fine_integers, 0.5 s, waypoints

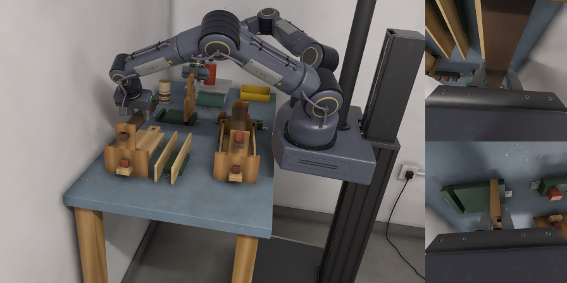R 547 -206 98, -3 40 -92, -100 -7 0, 16. L 610 185 149, 4 -52 -85, 100 9 0, 36. Base. Camera 128 1218 647, 19 -87 -46, -97 -25 7
54709,-20649,9833,-20673,19359,4339,1592,61020,18517,14920,18167,19863,-5179,3574,0,0,0

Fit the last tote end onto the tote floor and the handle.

55363,-17896,12041,-16890,22238,3615,0,61027,18533,14965,18158,19853,-5190,39,-5,-2,0
